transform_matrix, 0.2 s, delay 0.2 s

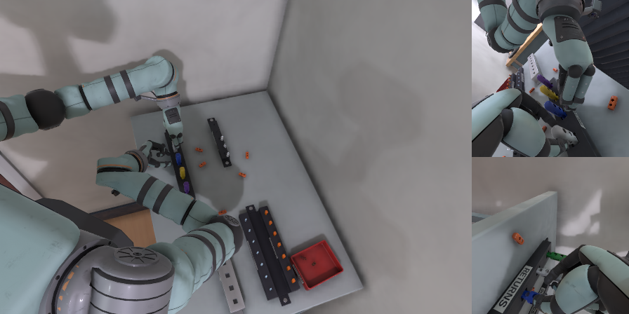R 434 -44 55, 45 -59 -67, 79 61 0, 10, tips 13 23 104, 13 56 105, 6 36 62. L 486 -38 63, -2 -1 -100, 63 77 -2, 10, tips 12 -23 105, 13 -54 105, 6 -37 53. Base. Camera 40 -359 865, 51 15 -85, 41 -91 9
right matrix: -0.409 0.792 0.452 0.434 0.533 0.610 -0.587 -0.044 -0.741 0.001 -0.672 0.055; gripper: 0.010; thumb: 0.013 0.023 0.104; index: 0.013 0.056 0.105; middle: 0.006 0.036 0.062
left matrix: -0.775 0.632 -0.016 0.486 0.632 0.775 -0.015 -0.038 0.003 -0.022 -1.000 0.063; gripper: 0.010; thumb: 0.012 -0.023 0.105; index: 0.013 -0.054 0.105; middle: 0.006 -0.037 0.053
base: 0.000 0.000 0.000

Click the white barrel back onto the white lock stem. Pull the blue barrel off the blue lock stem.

right matrix: -0.409 0.792 0.452 0.436 0.533 0.610 -0.587 -0.047 -0.741 0.001 -0.672 0.053; index: 0.012 0.056 0.105; middle: 0.005 0.036 0.061
left matrix: -0.756 0.654 -0.012 0.476 0.654 0.756 -0.010 -0.046 0.003 -0.016 -1.000 0.091; gripper: 0.012; thumb: 0.013 -0.021 0.104; index: 0.013 -0.057 0.105; middle: 0.005 -0.036 0.061
